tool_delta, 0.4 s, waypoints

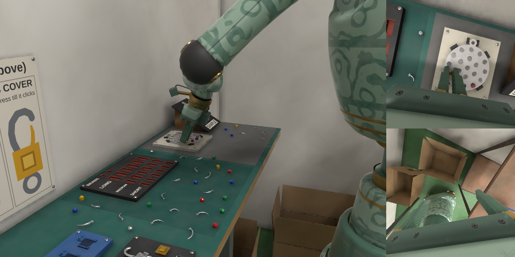R 645 239 1240, 0 100 0, 97 0 22, 110. L -30 362 1001, -35 93 15, 38 0 92, 8. Base. Camera 392, 0 31 95, 100 1 0

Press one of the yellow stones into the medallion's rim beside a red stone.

R500500500 L499499501500500500510 B500500500
